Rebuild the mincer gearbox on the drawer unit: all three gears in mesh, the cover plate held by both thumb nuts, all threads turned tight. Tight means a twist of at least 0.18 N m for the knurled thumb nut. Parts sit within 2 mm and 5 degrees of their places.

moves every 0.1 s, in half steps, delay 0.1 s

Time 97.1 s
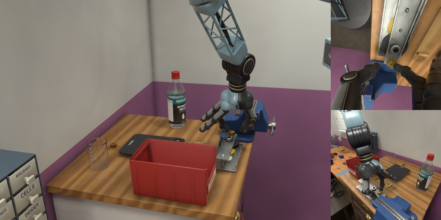C521 R562637558503597526402499519035t500473676i530622660m500532678r470622659e523483475

R456510529m500491500e506482535
R444506508m500493500
R466500482m500498500
R486498465m500501500
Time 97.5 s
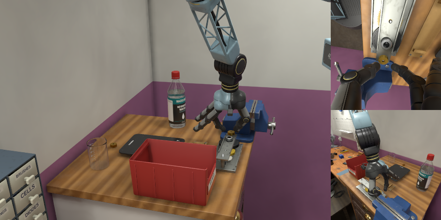C521 R556638562505597525402500519027t500473676i530622660m500523678r470622659e524481481

R483498462m500502500
R473496465
R470494471
R495494473500488500500t500505499
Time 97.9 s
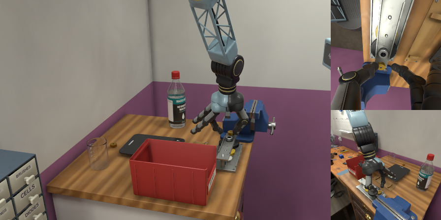C521 R553638555505596526402500519033t500469677i530622660m500525678r470622659e525477476

R534498479500472500500t500504499
R546502492500462500500t500501500e478590416
R532506513501460502500
R514508525500460500500
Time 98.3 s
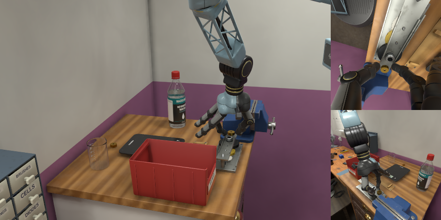C521 R558637552500596526400500500029t500473676i530622660m500525678r470622659e523485464

R508506528500460500500
R503502519500460500500m500502500
R502502512500460500500
R501500507500472500500m500501500e495544488
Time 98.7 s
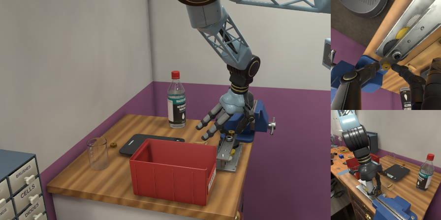C521 R559638556493597525404500471029t500472676i530622660m500525678r470622659e520498461

hold
hold
hold
Rt500501500i500503497r500502498
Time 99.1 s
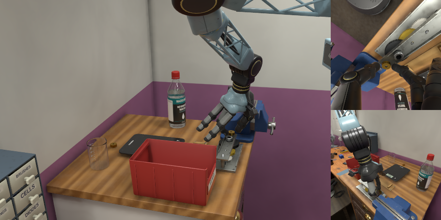C521 R559638557491597524407500463030t500472676i530622660m500526678r470622659e520504459

Rt500505500m500496500
Rt500506500m500495500
Rt500506500r500503497
Rt500506500m500495500
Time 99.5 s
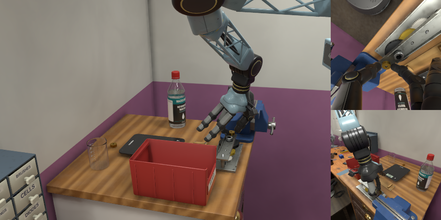C521 R559638557491597524407500463022t500477676i530621660m500523678r470621660e520504459

Rt500506500m500501500
Rt500502499m500497499
Rt500505498i500502498m500491497r500502498
Ri500501499m500489497r500501499
R498500501500510500500i500501499m500491497r500501499
R497500500500526500500t500505498i500501499r500501499
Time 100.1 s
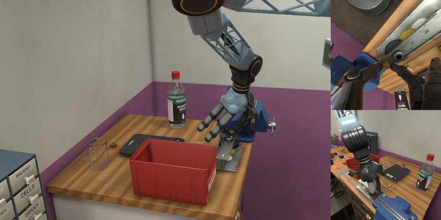C521 R559638557491597524407500463017t500480676i530620662m500521678r470620661e520504459

R497500500500538500500
R497500500500540500500
R499502498500540500500i500502498m500493498r500502498
R498502501500540500500
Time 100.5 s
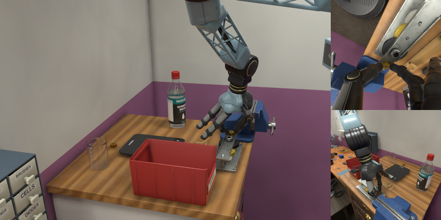C521 R558638557496597526401500485016t500480676i530618663m500520677r470618663e521495463

R498502501500540500500e508450540
R497502503500540500500
R498502501500542500500
R500502503500542500500
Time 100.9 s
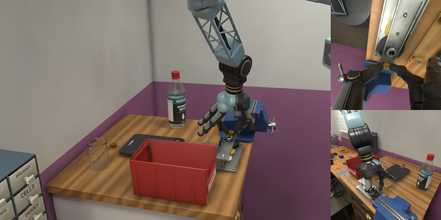C521 R558638557503597526401500513014t500482675i530615665m500519677r470616665e523484471

R500502503500540500500e522442581
R500504503499540498500e526442593
R500504503499538498500e528450592
R501504504500534500500e526462580
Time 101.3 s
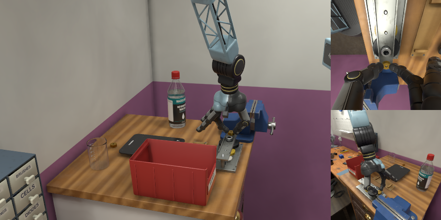C521 R557638557510596524409500541013t500482675i530615665m500519677r470615665e527472486

R501504504500530500500e522474566
R500504503500526500500e512488542
R500504503498524501500e496508501
R501506502497524500500e480530462
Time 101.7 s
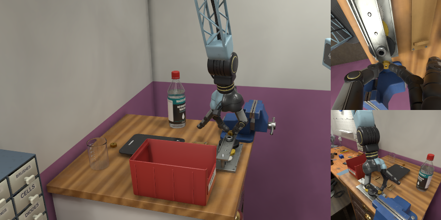C521 R557638557515596522420499560012t500482675i530615665m500517676r470615665e531466499

R501506502499520498500e476538450
hold
hold
hold
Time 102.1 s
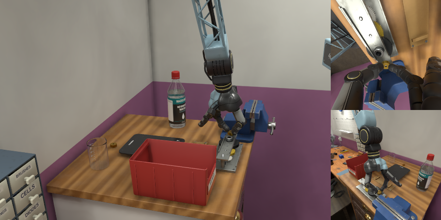C521 R557638557518596519428499570011t500482675i530615665m500517676r470615665e528470491

hold
Rt500502499i500505496m500497500r500505496
Rt500498500i500508493m500502501
Rt500492501i500509492m500507502r500505496
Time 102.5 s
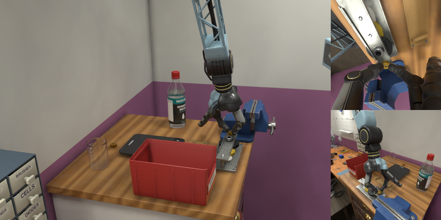C521 R557638557518596519428499570011t500482675i530616665m500516676r470616665e528470491

Rt500491501i500508493m500509502r500505496
Rt500491501i500505496m500510503r500505496
Ri500505496m500508502r500505496
R502500499t500498500i500502498m500502500
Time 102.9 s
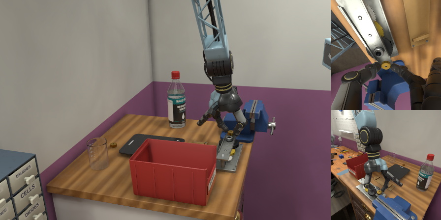C521 R557638558518596519428500570027t500474676i530623659m500524678r470622660e528471492

hold
R502500499500494500500
R503500500500484500500m500499500r500502498
R504498499500476500500i500503497e512482527
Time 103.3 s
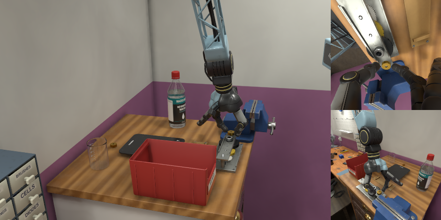C521 R557638557518596519427500569031t500472676i530623659m500526678r470623659e528470492

R503498497500470500500e496504483
R502500496499468498500
R500500497500466500500
R500500500500464500500r500503497e476546423
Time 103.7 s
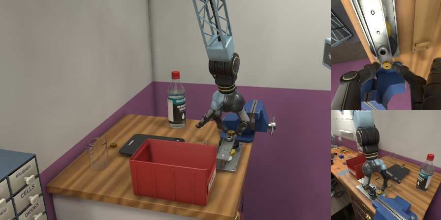C521 R558638557514597522415500553030t500472676i530623659m500526678r470623659e528470491

R500498494500462500500
R501494473502460499500
R502490462503464500500
R511492470501478502500
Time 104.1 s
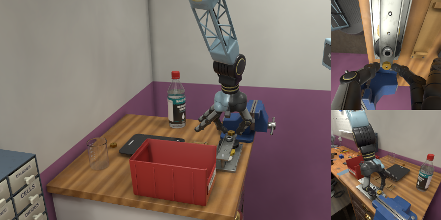C521 R558638555508597525404500528030t500472676i530622659m500525678r470622659e524479475

R517498496
R515508521
R510512531
R513508531
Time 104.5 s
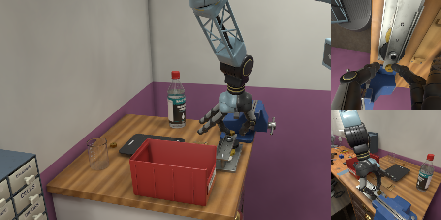C521 R560637553504597526402499519030t500472676i530622659m500525678r470622659e523484467

R522502532
R528504536
R517508533500502497500e493518522
R478510529m500494501e500496531
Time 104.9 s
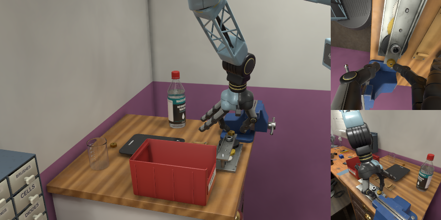C521 R562637558503597526402498518035t500472676i530622659m500531678r470622659e522487471

R446508520m500494500e506474526
R452502496e508470504
R477498473m500499500e506482479
R488498461m500501500
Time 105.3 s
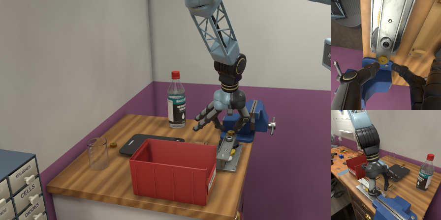C521 R556638562505597526402500519029t500472676i530622659m500525678r470622659e523484475

R480500462
R472498466
R471494475t500505499
R483494486
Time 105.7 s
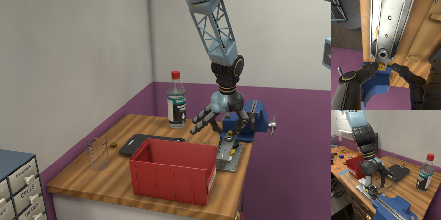C521 R553638555505596526402500519033t500469676i530622659m500525678r470622659e524480470

Rt500502500
hold
R500500500
R512500498
